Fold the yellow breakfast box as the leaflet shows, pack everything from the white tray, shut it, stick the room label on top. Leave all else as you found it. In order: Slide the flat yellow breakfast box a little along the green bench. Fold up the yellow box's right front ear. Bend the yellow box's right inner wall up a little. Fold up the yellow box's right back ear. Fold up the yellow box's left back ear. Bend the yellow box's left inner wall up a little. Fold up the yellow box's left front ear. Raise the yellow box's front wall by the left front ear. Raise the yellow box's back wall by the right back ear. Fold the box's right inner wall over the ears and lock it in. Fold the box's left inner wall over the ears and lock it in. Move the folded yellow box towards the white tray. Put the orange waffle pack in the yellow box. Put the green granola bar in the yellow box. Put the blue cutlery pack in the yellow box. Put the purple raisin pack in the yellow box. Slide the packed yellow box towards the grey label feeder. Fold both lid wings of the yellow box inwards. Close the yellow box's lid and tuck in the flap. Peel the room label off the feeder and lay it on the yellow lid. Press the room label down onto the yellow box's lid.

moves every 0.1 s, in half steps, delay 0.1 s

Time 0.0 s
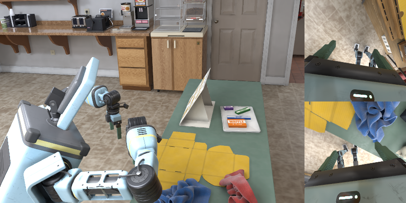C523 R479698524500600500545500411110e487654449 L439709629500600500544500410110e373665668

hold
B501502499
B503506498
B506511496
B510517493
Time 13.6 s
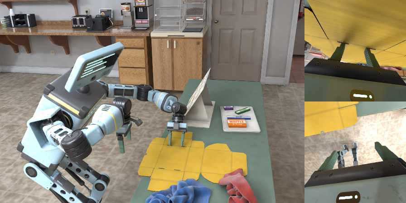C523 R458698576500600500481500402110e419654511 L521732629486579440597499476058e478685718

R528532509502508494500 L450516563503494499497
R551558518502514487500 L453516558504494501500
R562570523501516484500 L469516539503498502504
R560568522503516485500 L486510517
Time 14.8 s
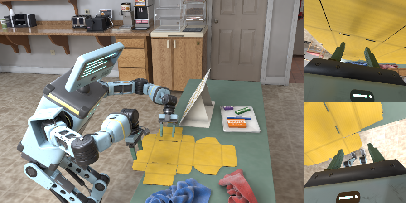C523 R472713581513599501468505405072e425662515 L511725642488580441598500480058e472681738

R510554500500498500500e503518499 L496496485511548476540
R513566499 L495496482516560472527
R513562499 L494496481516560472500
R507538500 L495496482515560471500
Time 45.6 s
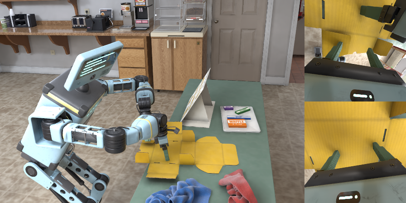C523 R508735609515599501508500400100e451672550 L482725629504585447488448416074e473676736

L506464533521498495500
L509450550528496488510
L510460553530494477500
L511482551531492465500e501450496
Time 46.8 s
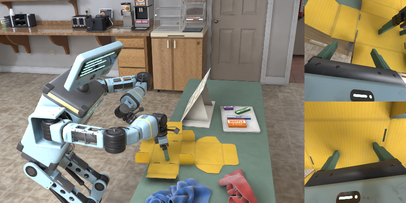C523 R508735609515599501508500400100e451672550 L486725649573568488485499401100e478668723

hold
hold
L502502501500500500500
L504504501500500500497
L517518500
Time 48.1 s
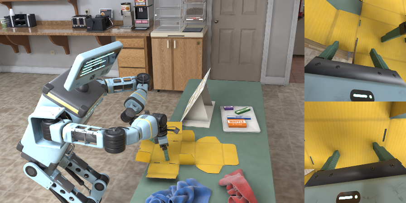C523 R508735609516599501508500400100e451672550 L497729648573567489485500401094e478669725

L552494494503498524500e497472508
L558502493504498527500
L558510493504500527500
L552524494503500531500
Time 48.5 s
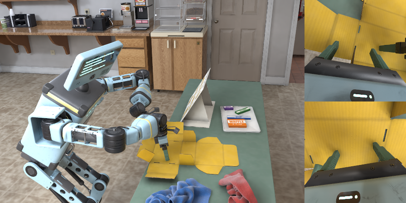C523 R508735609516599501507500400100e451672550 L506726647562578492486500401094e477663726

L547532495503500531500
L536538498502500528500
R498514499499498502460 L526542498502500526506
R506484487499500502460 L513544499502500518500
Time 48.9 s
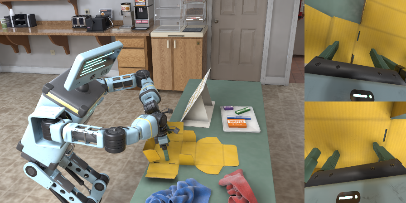C523 R508735609516599501507500400100e451672550 L515729645543590494486500401094e478663723

R519450472500506500460 L502542501502502508500
R537426470501518496465 L493536503501502503500
R550432473499526494500
R563442475501526496500
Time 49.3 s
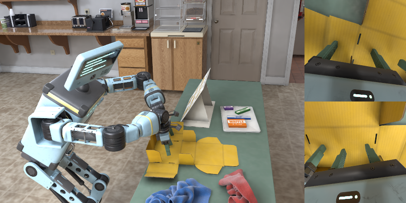C523 R512726605517599500501500400050e451668549 L517733645532594495486499401100e479665721

R572448469501522496500
R578456461
R579464452499504497500
R569486441
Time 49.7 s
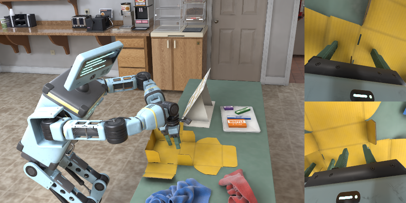C523 R527715598519598497486500401044e453663556 L517733645532595495486499401099e479665721

R558510433
R544544446
R531566468
R517552485
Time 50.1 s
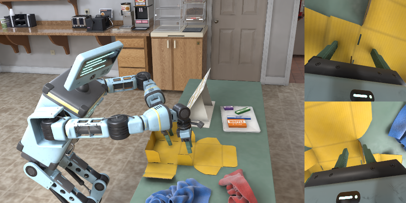C523 R539716585519598497485500401044e455664565 L517733645532595495486499401099e479665721

R508520496
hold
hold
hold
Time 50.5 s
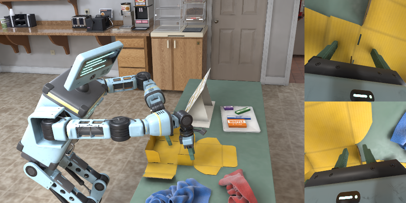C523 R541723583519598497485500401044e455668567 L517733645532595495486499401099e479665721

hold
hold
R502502501
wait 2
R495520494500504500497
R489534488500510500496
R491526489
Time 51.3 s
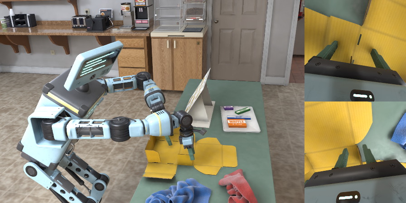C523 R540724583520598497484500401041e455669566 L517733645532595495486499401099e479665721

R497508498500502500497
R502502501
R502502501502500501497
hold
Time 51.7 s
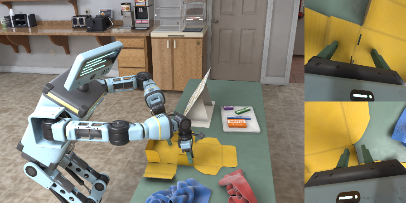C523 R539727581520598496481500402037e455670562 L517733645532595495486499401099e479665721

R502500501500500500497
hold
R502500501500500500497
hold
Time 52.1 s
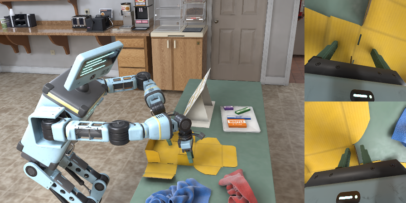C523 R539727581520598496481500402031e455670563 L517733645531595495486499401099e478665721

R501502498500500500497
hold
R502502501500500500497
hold
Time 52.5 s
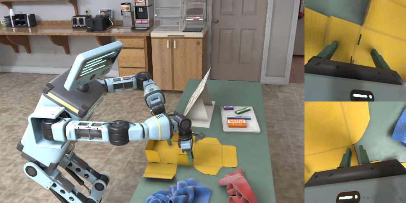C523 R539727581520598496481500402025e455670562 L517733645531595495486499401099e478665721

R502502501500500500497
hold
R500502500500500500497
hold
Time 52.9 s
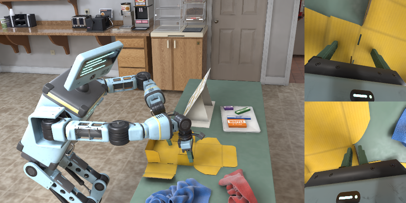C523 R539727581520598496481500402019e455670562 L517733645532595495486499401099e478665721

R503500499499500502497
R503500499
R502500501500500500497
hold
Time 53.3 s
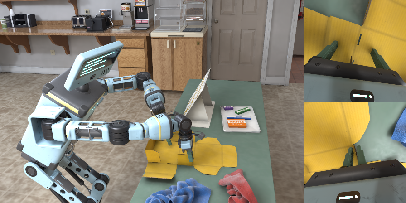C523 R539727581519598496481500402013e455670563 L517733645531595495486499401099e478665721

R501502498500500500497
R502502501
R502502497498502499500
R499496497496502488500
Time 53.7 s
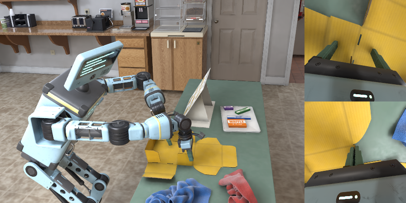C523 R539727582520598497481500402003e455670563 L517733645532595495486499401099e478665721

R495492497494500477497
R492488497494500474500
R492490497494500477500
R494492498495500479508
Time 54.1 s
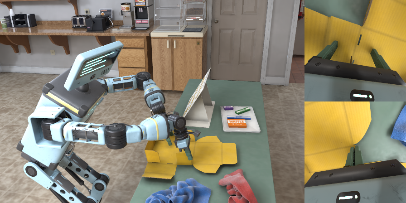C523 R538725582533594494481500402002e452669551 L517733645532595495485499401099e478665721

R494494498496500481500
R493492500496500481500
R492492502495500479508
R493492503495500479500
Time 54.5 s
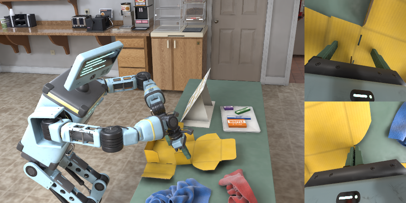C523 R536723582546588491481500402003e448667543 L517733645532595495485499401099e478665721

R492492504496500481500
R487490505498498482500
R473488508497498483500
R460490512499498487500
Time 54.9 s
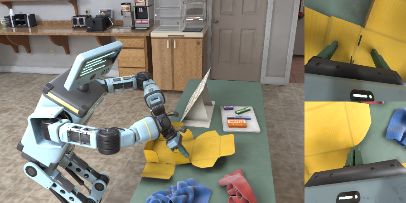C523 R534721582559580488480499402003e445667538 L517733645532595494485499401099e478665721

R453494516
R447500522
R444508525504496508508
R444516525504496512500
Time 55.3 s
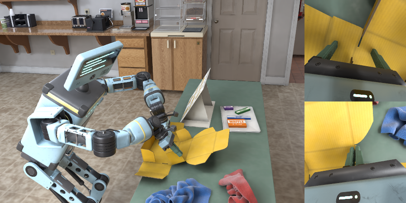C523 R525719583564575485479499402005e442666532 L516733645532595495485499401100e478665721

R447526524504496515508
R451534522506496516500
R462536517506494516500
R468536515505494518500
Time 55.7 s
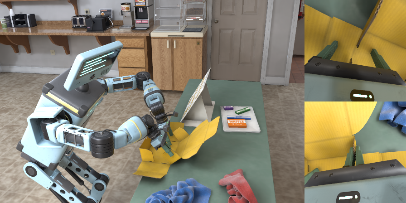C523 R514720586559579486478499402005e440665530 L516733645533594494485499401100e478665721

R477534513505496521500e504502505
R482528512505496521500
hold
hold
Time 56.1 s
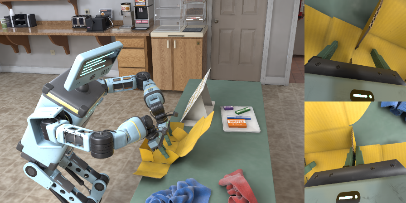C523 R509724587551585489479499402005e440665530 L516733645533594494485499401100e478665721

hold
R500512507501498503504
R501512506502500504500
R511506498504506515500
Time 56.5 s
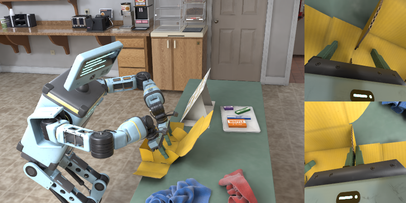C523 R509725588550586489479499402004e440665530 L516733645533594494485499401100e478665721

R522502493508512527500
R532500493509506533504
R536502493506498533500
R539502493506494533500
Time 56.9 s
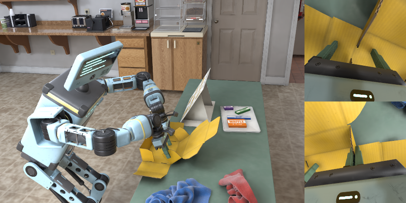C523 R512724587533594492474501404003e443665534 L516733645533594495486499401100e478665721

R541500494506494533500
R538500494506494531500
R535500495505494528528
R524500497505496518500
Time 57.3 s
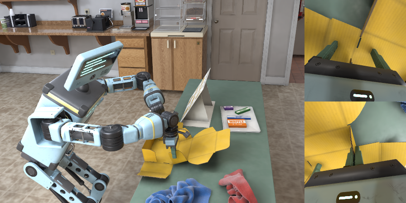C523 R519725586507600499478500402003e450667547 L517733645534594495487499401099e478665721

R514500497501500506500
hold
R503500499498500499504
R519478494
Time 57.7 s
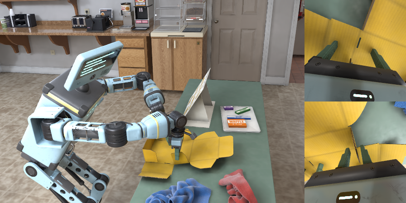C523 R522725585498600501479500402031e452667554 L517733645534594495487499401100e478665721

R543450486499500497500
R540454491
R517482497
hold
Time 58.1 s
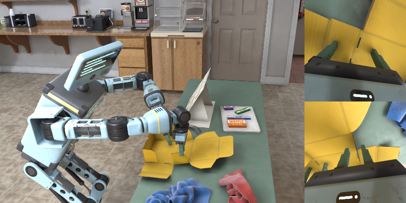C523 R528717583499600500479500402035e454664562 L517733645534594495487499401100e478665721

R503502499
hold
R502502501500500500497
R497512501500502500496
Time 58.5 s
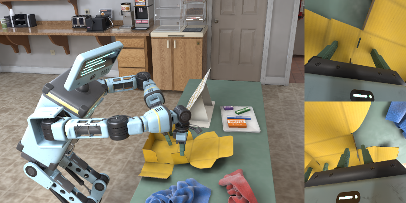C523 R528717583500600500479500402035e454664563 L517733645534594495487499401100e478665721

R491522499500504500497
R491522499
R497510501500502500497
R502504501500500500500
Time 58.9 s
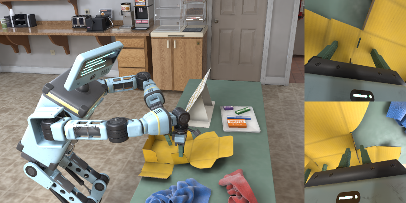C523 R526720583500600500478500403029e454665559 L517733645534594495487499401100e478665721

R503502499500500500497
hold
R502502501500500500497
hold
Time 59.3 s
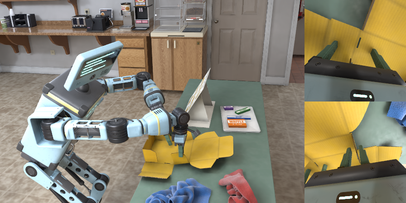C523 R526720583500600500477500403023e454665559 L517733645534594495487499401100e478665721

R503502499500500500497
hold
R500502500500500500497
hold
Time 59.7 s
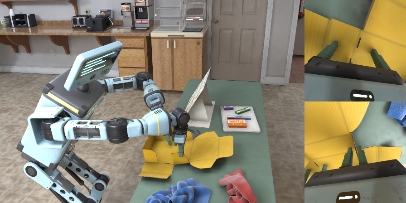C523 R526720583500600500477500403017e454665559 L517733645534594495487499401100e478665721

R503500499500500500497
hold
R502502501500500500497
hold
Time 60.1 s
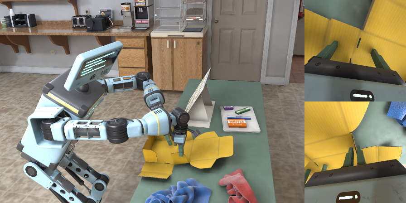C523 R526720583500600500477500403011e454665558 L517733645534594495487499401100e478665721

R503502499499500502497
hold
hold
R497498498501500506500
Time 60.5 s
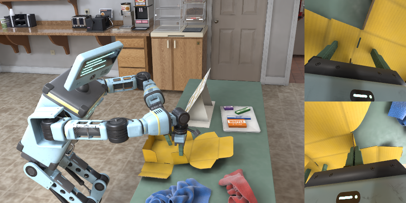C523 R526720584500600500478500403002e454665559 L517733645534594495487499401100e478665721

R486496503502500511500
R478494507503500514508
R474492509505498518500
R474494509505498521508
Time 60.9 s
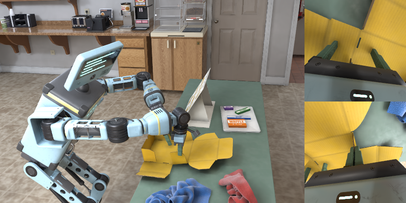C523 R524719584495600501477500403003e454665559 L516733645533594494485499401100e478665722

R476496510504498519500
R483498508504498512500
R491500506503498507500
hold
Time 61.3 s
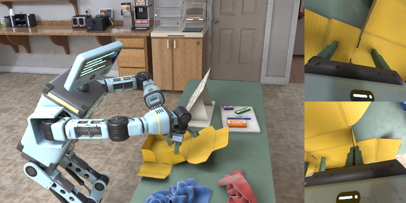C523 R519718585484599504477500403003e454665562 L516733645533594494485499401100e478665721

hold
R501504503502498501490
R501504503500500500500
R497504505497500491500
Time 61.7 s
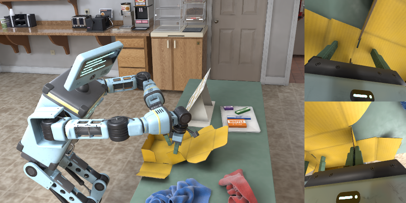C523 R519718585483598504477500403003e455665563 L516733645533594494485499401100e478665721

R492502504495502479500
R488504504495500472500
R488506504494500467500
R487508505490498464500
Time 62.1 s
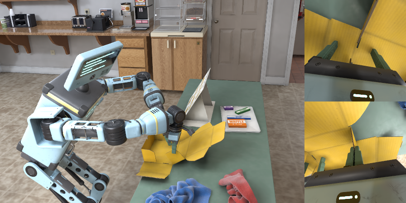C523 R517717586496600501476499403002e451664551 L516733645534594494485499401100e478665721

R487510505490498464500
R487512505492498463500
R486516507492498463500
R484518506490498464500e477498463
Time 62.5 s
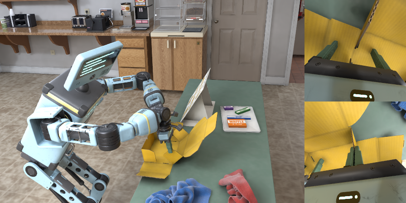C523 R513717587522597494475500403002e445662538 L516733645534594494485499401100e478665721

R485522504492496466500e481500470
R485524504492496466500
R485526504491498467500
R486530503491498467500
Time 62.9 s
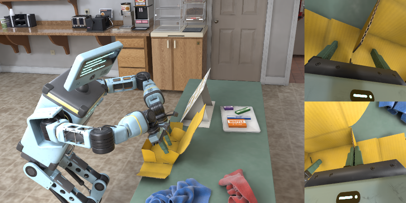C523 R508718589548587488476500403002e441661531 L516733645534594494485499401100e478666721

R489532502491498467500
R489534502492498473500
R492536502494498484500
R494534501497498493500
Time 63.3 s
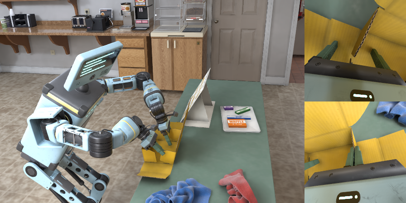C523 R504720590570570483476500403002e439665529 L516733645534594494486499401100e478666721

R497532501
hold
hold
hold
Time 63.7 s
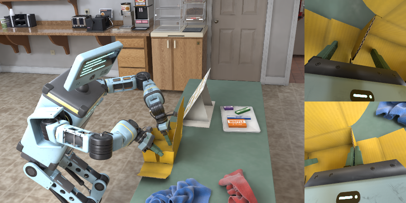C523 R503722590574564482477501403002e439667529 L516733645534594495486499401100e479666721

L500512500500512493464
L498502499500520490460
L498508499498516492460
L500518500499506494460
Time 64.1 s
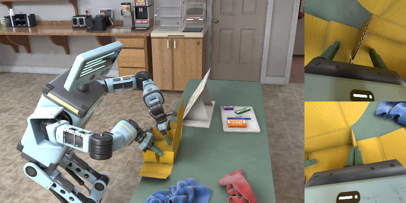C523 R503722590574565483477501403002e439667529 L516732645536593492479500402082e478665723

L500522500499502497460
L500520500500500500460
L499520502498500499461
L499518502499500497500
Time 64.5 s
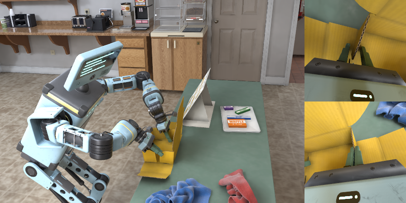C523 R503722590574565483477501403002e439667529 L516732645537593491476500403025e478666723

L497518501
R504524498 L502518501e500502500
R509520497 L507518500e501498496
R513516495 L513518499e502506494
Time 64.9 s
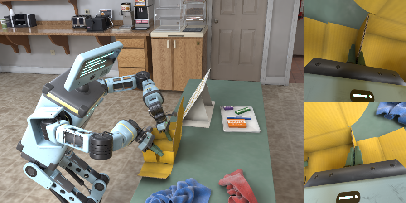C523 R503722590574565483477501403002e439667529 L516733644536593490476499403002e478665723

R519510494 L518518498e502506494
R516508494500502507518 L518518498e502506494
R512506496 Le501510498
hold
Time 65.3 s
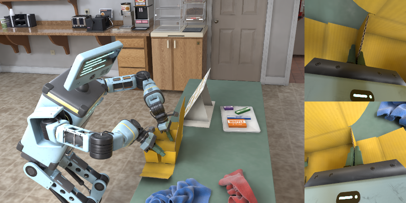C523 R505722590573566483477500403008e440666529 L518732644536593491476499403002e478664722

L506518502
R502498501502500504504
R498486499506502516500
R497470498510504528500
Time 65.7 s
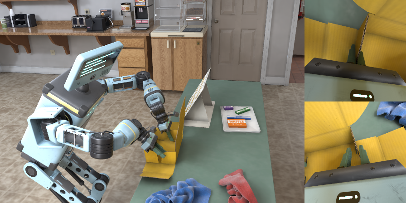C523 R506722589571568483476500403024e440666529 L518732644536593490476499403002e478665722

R494460498514504533500
R490462493514504533500
R486472474517506528500
R481482450522508525500
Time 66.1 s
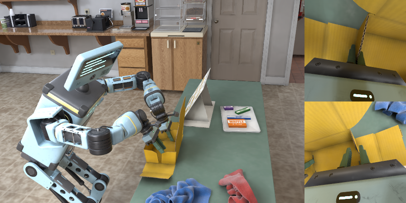C523 R504714588554583487473502404024e438660528 L518732644536593490476499403002e478665722

R475490427526508518500
R473498412527510514500e426508428
R472502403528510512500
R470504405528510512500 L506518502
